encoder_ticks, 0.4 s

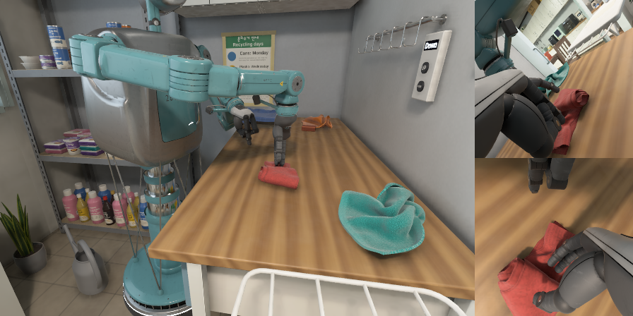R joints 88 4 -88 64 83 -84 -44, 519 -30 897, 13 -54 -83, -21 81 -55, 44, tips 15 17 124, 21 76 125, 4 76 125. L joints 21 24 -48 138 2 -72 29, 403 19 926, 34 -22 -91, -77 49 -41, 0, tips 21 -44 80, 17 -47 124, 6 -43 75. Torso joints 294. Base. Camera 707 -697 1163, -41 84 -36, 90 43 -2
3044,2092,1045,2776,2989,1090,1544,44,15,17,124,21,76,125,4,76,125,2292,2315,1508,3620,2065,1230,2375,0,21,-44,80,17,-47,124,6,-43,75,294,0,0,2048

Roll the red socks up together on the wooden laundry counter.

3013,2201,1145,2838,3068,1140,1502,44,15,16,124,21,77,125,4,76,125,2292,2316,1507,3620,2065,1231,2375,0,21,-45,80,16,-48,125,6,-43,75,294,0,0,2048
